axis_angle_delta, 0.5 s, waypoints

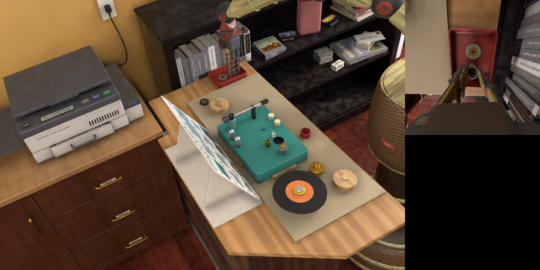R 383 -719 41, 0 0 -100, -6 -100 0, 29. Camera 1277 582 1207, -33 -63 -71, -81 57 -13

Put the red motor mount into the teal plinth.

position: 0.1 0.0 0.2; rotation: -0.44 0.82 0.37 0.1; gripper: 4.6
